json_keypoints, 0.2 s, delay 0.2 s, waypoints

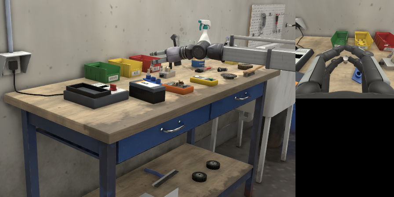R 237 -1014 144, 13 -96 -26, -99 -14 0, 0, tips 18 -7 146, 18 6 146, -18 15 147, -18 -11 147. Camera 1576 50 453, -74 -61 -29, -64 77 3
{"arm": {"points": [220.9, -899.1, 175.3, 246.9, -1012.5, 144.2, 227.1, -1015.3, 144.2], "thumb": [18.4, -6.8, 146.1], "index": [18.4, 6.4, 146.0], "middle": [-18.4, 15.1, 147.3], "ring": [-18.4, -10.9, 147.1]}}

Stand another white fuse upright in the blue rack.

{"arm": {"points": [163.9, -945.8, 164.7, 186.2, -1057.0, 124.2, 166.3, -1059.2, 124.2], "thumb": [18.4, -4.7, 145.3], "index": [18.4, 3.3, 144.5], "middle": [-18.4, 7.6, 144.9], "ring": [-18.4, -3.4, 144.5]}}
